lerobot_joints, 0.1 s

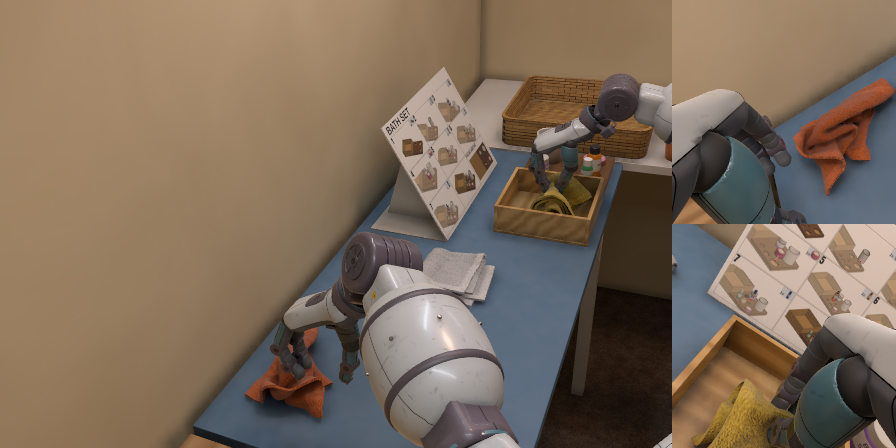R joints 0 52 25 110 54 -62 5, 548 -599 884, 4 0 -100, 100 -4 4, 7, tips 20 37 154, 27 65 155, 6 65 155. L joints 71 45 -57 106 37 -77 51, 759 193 940, 0 1 -100, -100 0 0, 52, tips 21 -22 153, 30 -94 155, 6 -94 155. Torso joints 500. Camera 343 943 1693, 38 -77 -50, -91 -40 -8
{"right_j1.pos": -0.1, "right_j2.pos": 52.4, "right_j3.pos": 24.9, "right_j4.pos": 110.3, "right_j5.pos": 53.8, "right_j6.pos": -62.0, "right_j7.pos": 4.5, "right_grip.pos": 6, "right_thumb_x.pos": 20.1, "right_thumb_y.pos": 37.0, "right_thumb_z.pos": 153.7, "right_index_x.pos": 27.5, "right_index_y.pos": 64.6, "right_index_z.pos": 155.0, "right_middle_x.pos": 5.9, "right_middle_y.pos": 65.1, "right_middle_z.pos": 154.9, "left_j1.pos": 71.4, "left_j2.pos": 45.3, "left_j3.pos": -56.5, "left_j4.pos": 106.3, "left_j5.pos": 36.9, "left_j6.pos": -77.0, "left_j7.pos": 51.5, "left_grip.pos": 43, "left_thumb_x.pos": 20.8, "left_thumb_y.pos": -22.1, "left_thumb_z.pos": 153.3, "left_index_x.pos": 29.7, "left_index_y.pos": -94.0, "left_index_z.pos": 155.0, "left_middle_x.pos": 5.8, "left_middle_y.pos": -94.1, "left_middle_z.pos": 154.5, "t1.pos": 500.0}

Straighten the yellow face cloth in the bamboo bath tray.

{"right_j1.pos": 2.1, "right_j2.pos": 53.4, "right_j3.pos": 21.9, "right_j4.pos": 108.7, "right_j5.pos": 53.5, "right_j6.pos": -62.8, "right_j7.pos": 5.4, "right_grip.pos": 0, "right_thumb_x.pos": 24.1, "right_thumb_y.pos": 65.3, "right_thumb_z.pos": 144.6, "right_index_x.pos": 28.5, "right_index_y.pos": 45.7, "right_index_z.pos": 148.0, "right_middle_x.pos": 6.3, "right_middle_y.pos": 56.5, "right_middle_z.pos": 150.8, "left_j1.pos": 71.4, "left_j2.pos": 45.4, "left_j3.pos": -56.5, "left_j4.pos": 106.3, "left_j5.pos": 36.9, "left_j6.pos": -76.9, "left_j7.pos": 51.5, "left_grip.pos": 44, "left_thumb_x.pos": 21.0, "left_thumb_y.pos": -21.8, "left_thumb_z.pos": 153.3, "left_index_x.pos": 29.7, "left_index_y.pos": -94.1, "left_index_z.pos": 154.9, "left_middle_x.pos": 5.9, "left_middle_y.pos": -94.0, "left_middle_z.pos": 154.5, "t1.pos": 499.9}
